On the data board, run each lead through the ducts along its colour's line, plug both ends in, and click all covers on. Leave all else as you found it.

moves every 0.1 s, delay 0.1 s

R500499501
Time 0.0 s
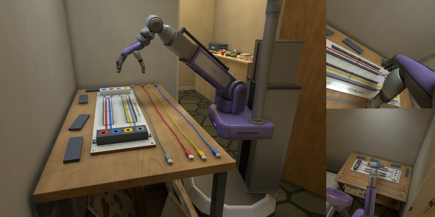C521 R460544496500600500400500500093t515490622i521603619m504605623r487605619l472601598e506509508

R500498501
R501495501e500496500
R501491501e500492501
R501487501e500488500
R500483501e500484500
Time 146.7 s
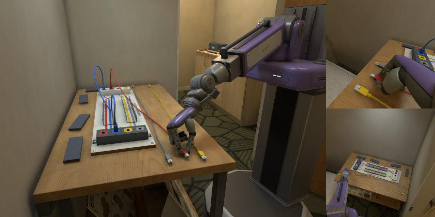C521 R513585389516587453406500467000t515539622i516562622m507534582r491530573l484531563e548535440

R499497501t501511495i501492498m500499496r500499496
R497490500499501499500t501516493i502486496m500499496r500499496l500501498
R493481499t501517493i502485496m500499496r500500496
R489468497498501499500t502516493i503484495m500499496r500500496l500501499
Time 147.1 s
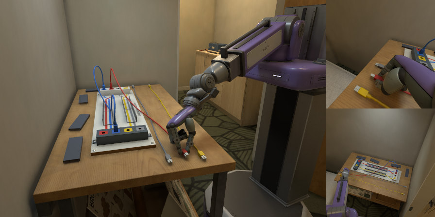C521 R512583389517586453406500467000t515540621i516563622m507533578r492529569l483530559e548534440

R484457495497501500500m500499496r500500496
R482450494497501500500i503483495m500499496
R481447494497501499500m500499496r500500497l501500500
R481446494497502499500t502517492i502482495m500500497
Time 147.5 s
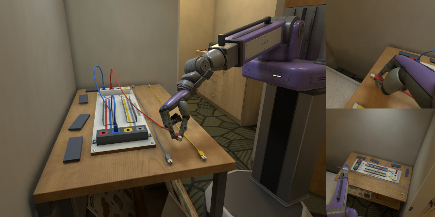C521 R506567386516585450405500469000t515540621i517562622m507532574r492528565l483531557e543522439

R481446494497502499500t503521490i503478493m500500497
R481446494497502500500t504524488i504474491
R480446494497501500500t504527485i505470488
R481446494497501499500t505530482i506467486
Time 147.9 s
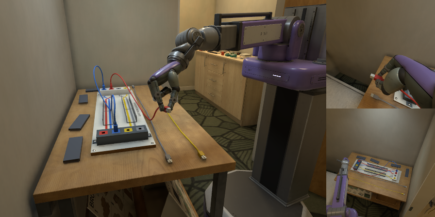C521 R498545383516583447404500471000t515540621i516562622m507532570r492528565l483531556e536504437

R481446494497501499500t506533480i507464484
R481447495497502499500
R480447495496502499500
R478447494
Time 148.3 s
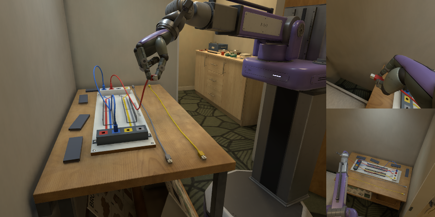C521 R490523380516581444404500473000t515540621i516562622m507532570r492528565l483531556e528487434

R474450492497501500500
R467456490
R460463489499501500500
R453473489501501500500
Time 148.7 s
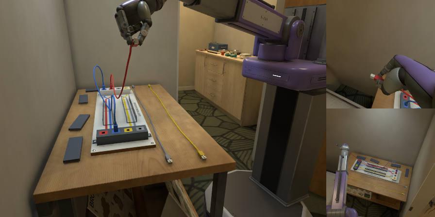C521 R479503377516579440403500474000t515540621i516561622m507532570r492528565l483531556e518471430

R449481488502501501500
R447488487503500502500
R450495489505500502500t506531482i506468486
R462509496510500503500t507533480i507465484
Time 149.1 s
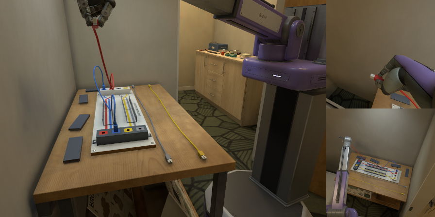C521 R459494371515581443403501475000t515540621i516561622m507532570r492528565l483531556e498462423

R476522503515501505500
R490530508518501506500
R497532510519500506500
R500534511520500505500
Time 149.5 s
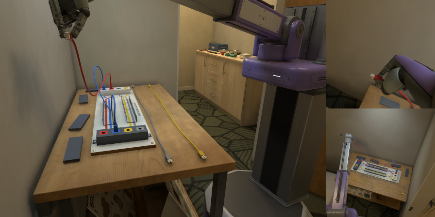C521 R447502371511591459403500475000t515540621i516561622m507532570r492528565l483531556e488463416

R501535511520500505500
R501533512519500505500
R501533513519500505500
R501532514519500505500
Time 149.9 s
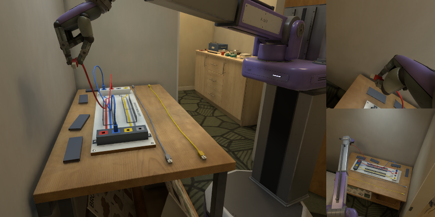C521 R446517377504599486403500475000t515540621i516561622m507532570r492528565l483531556e490472409

R501532514519500505500
R501532515519500505500
R502532515520500505500
R503529515520500505500
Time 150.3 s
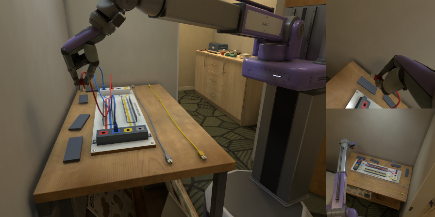C521 R446531383497599513403500475000t515540621i516561622m507532570r492528565l483531556e493483403

R504527514519500505500
R505524514519500505500
R505523515519500505500t505530483i506469487
R505523515519500505500t504526487i505473490r500500498
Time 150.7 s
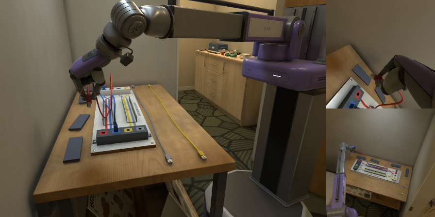C521 R447543390490591539403500475000t515540621i516561622m507532570r492528565l483531556e497496397

R505524514519500505500t503518492i503482495m500500499r500500497l500500499
R505525514519500505500t503515494i503485496
R504526513518500506500t503516493l500500501
R503528513518500507500i502485496r500501499
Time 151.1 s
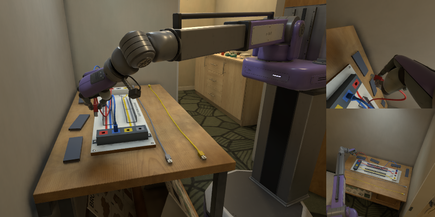C521 R449553396484576563403500475000t515539622i516561622m507532569r492528564l483531555e501511392

R503529513518501507500
R502527512517501506500m500500501
R502522509513500505500t503519491i502484495
R502514506509500503500
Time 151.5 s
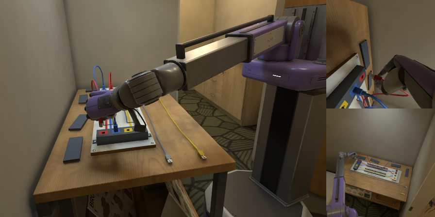C521 R449564402478556580403497475000t516539622i516561622m507532569r492529564l483531556e505529388

R501508504505500502500t503517493i502485496
R500503503
hold
R501498502500500500500
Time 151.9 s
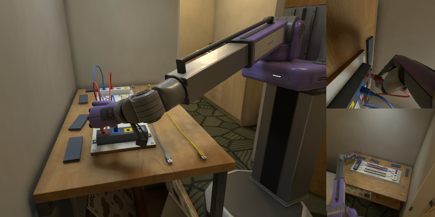C521 R449569403476548584403496475000t516539621i516562622m507532570r492529564l483531556e506537387

hold
hold
R500499501
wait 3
R500499503 B500501500
R500499506 B501504500
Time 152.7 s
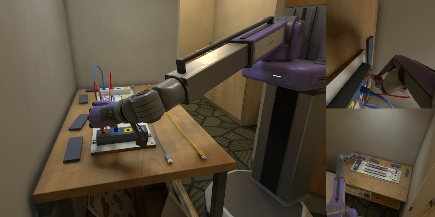C521 R449568403476548585403496475000t516539622i516561622m507532570r492529564l483531556e506537387

R500499509 B502508500
R499499510 B503510500
R499499510 B503510500
R499498509 B502507500
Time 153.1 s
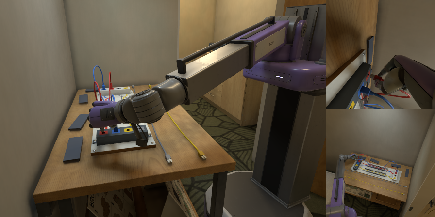C521 R450569403476548585403496475000t516539622i516561622m507532570r492529564l483531556e506537387

hold
hold
hold
hold
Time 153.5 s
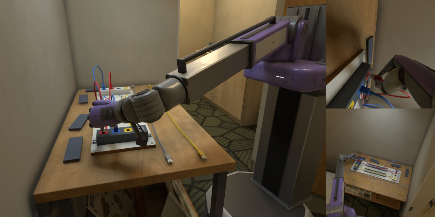C521 R449568404476548584403496475000t516539622i516561622m507532570r492529564l483531556e506537387

hold
hold
hold
hold
R500499501501503496500
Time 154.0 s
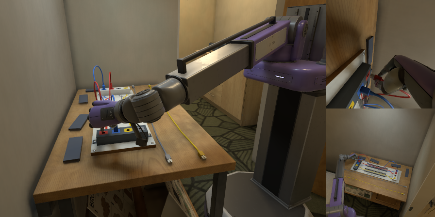C521 R449568403476548585403496475000t516539622i516561622m507532570r492529564l483531556e506537387

R499500500502505493500
R498501500501505493500
R499501501501504495500
R500501501500502497500
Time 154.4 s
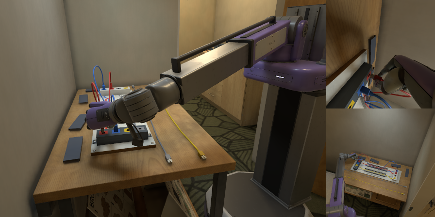C521 R449569403485548587402504480000t516539622i516561622m507532570r492529564l483531556e502536384

R500502501
R501503502
R501504502
hold
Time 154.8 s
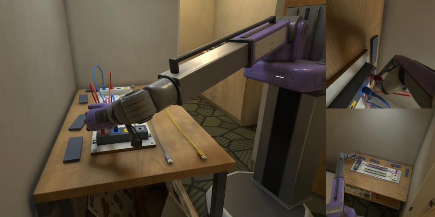C521 R449570403487548587402506482000t515539622i516561622m507532570r492529564l483531556e501536384

Rt503521490i503481494
Rt504524488i504477492
R500501501t505527485i505474490
Rt506530483i506469487
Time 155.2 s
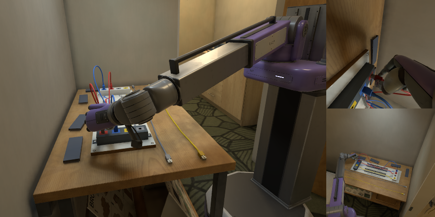C521 R449571403486548587402506482000t514540621i516562622m507532570r492529564l483531556e501537384

Rt507532481i507466485
Rt507533480i507464484
hold
hold
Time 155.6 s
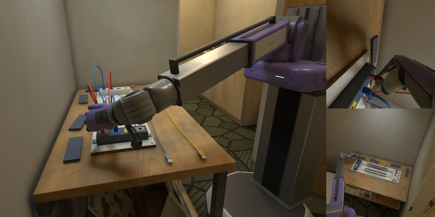C521 R449571403486548587402506481000t514541621i516562622m507532570r492529564l483531556e501537384

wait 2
R501500502
R501499502
R501499501
R501498500
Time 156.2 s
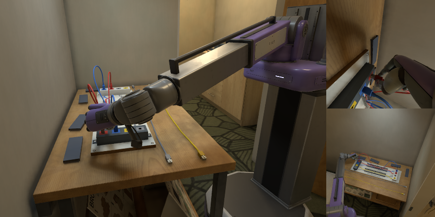C521 R449571403486548587402506481000t514541621i516562622m507532570r492529564l483531556e501536384

hold
R501500501t507530482i506468486
Rt506523488i504476491m500500499l501500500
R500501501t504515494i502485496r500500498l501500499
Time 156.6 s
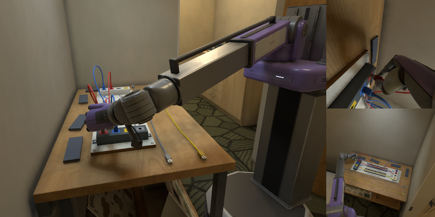C521 R449570403487548587402506481000t515540621i516562622m507532570r492529564l483531556e501536383

R500501502t505518492i503480494l501500500
R500501502t505522489i502475491r499500499
R499499501t506525486i504472489
Rt506528484i503468486
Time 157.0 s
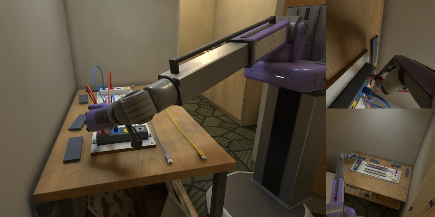C521 R449570403486548587402506481000t515541621i519562623m507532569r492529563l483531555e501536383

R500500502t507530482i501464483m500500501l500500501
R501497504t509529483i503466485
R501497502t510523488i503476491m501500500r500500499
R501499500t508515494i501485496m500500499l501500500
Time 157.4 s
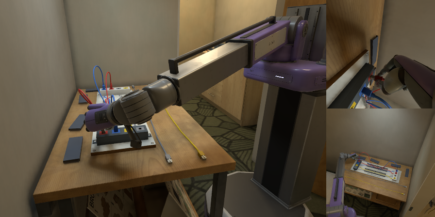C521 R449570403487548587402506481000t513541621i517562622m507532570r492529563l482531556e500536384

R501501500
Rl501500501
R500502502t504520490i503481494m500500501
Rt504524488i504478493
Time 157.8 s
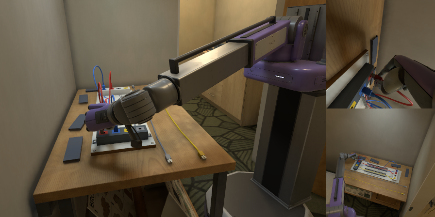C521 R449570403486548587402506481000t517539622i516562622m507532569r492529563l483531556e501536383

R500500503t505527485i505474490
R500499504t506529484i506469488
Rt506532481i506465485
R502499503t506533479i507465484
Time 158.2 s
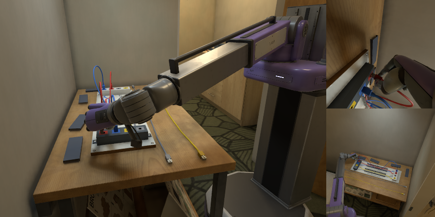C521 R449570403486548587402506481000t517540621i516562622m507532570r492529563l483531556e501536384

R502498502
R502498501
R501497500t503530482i506468486
R501498499t501522489i504476492m500500499l501500500
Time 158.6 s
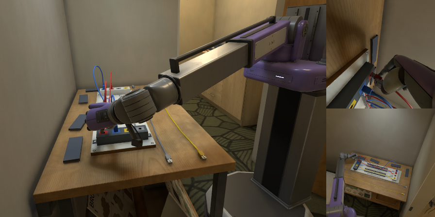C521 R449570404487548587402506481000t519541621i516562622m507532570r492529563l483531556e501536384

Rt499514494i502484496
R501501501
hold
R500501502t502516493i502485496l501500501
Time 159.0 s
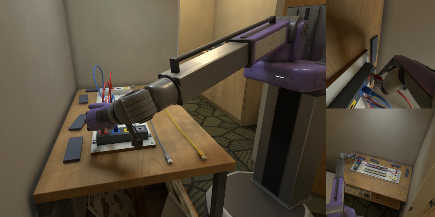C521 R450570403487548587402506481000t517539622i516562622m507532569r492529563l483531556e501536383

hold
Rt503518492i503483495m500500501
R501501502t503522490i503479493
Rt504525487i505475491
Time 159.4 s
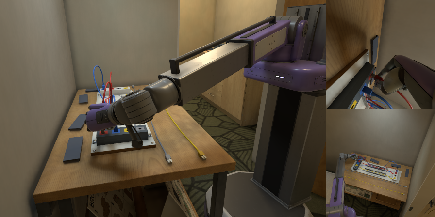C521 R450570403486548587402506481000t516539622i516562622m507532569r492529563l483531556e501536383

R501502501t505528485i506471489
Rt506530482i507467486
Rt506533480i507464483
R500501502
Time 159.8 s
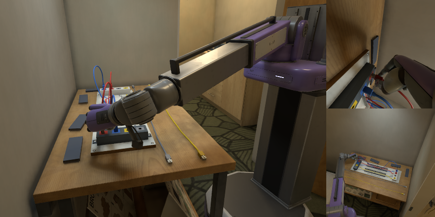C521 R450571403486548587402506481000t515541621i516562622m507532570r492529563l483531556e501537383

hold
hold
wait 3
R501500502
hold
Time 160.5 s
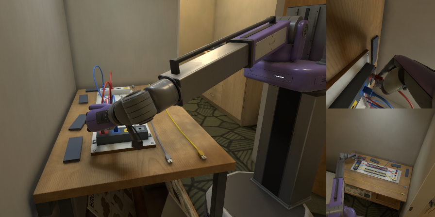C521 R450571403486548587402506481000t515541621i516562622m507532570r492529563l483531556e501537383

hold
R500500501
R500499502
R501499502
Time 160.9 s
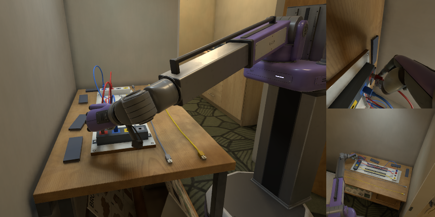C521 R450571403486548587402506481000t516541621i516562622m507532570r492529563l483531556e501536383

R502498502
R501498500
R500499500t504530483i506467486
R500500501t503522489i504475491m500500499
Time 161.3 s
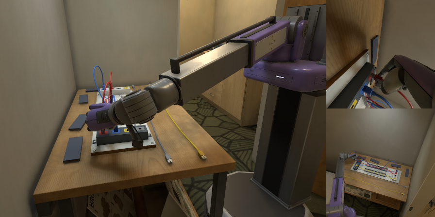C521 R450570403486548587402506481000t516540621i516562622m507532570r492529563l483531556e501536384

Rt502514494i502484496l501500500
R501501501
R500501502t503518492i503479494l500500501
Rt504523489i504476492
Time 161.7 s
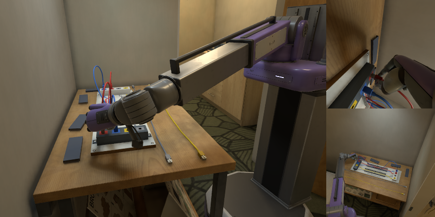C521 R450571403486548587402506481000t516539622i516562622m507532569r492529563l483531555e501536383

R500500502t505526486i505473490
R500499501t505530483i505470487
R500499501t505532481i504466484
Rt506534479i507465483
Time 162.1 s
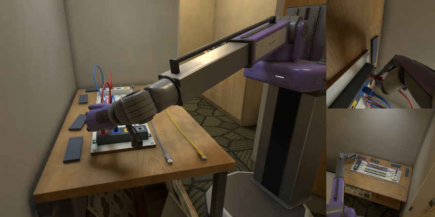C521 R450571403486548587402506482000t516540621i516561622m507532569r492529563l483531556e501536383

R499497503t505531482i506468486
R499498503t504523488i504476491l501500500
R500499503t502515494i502485496
R501501502
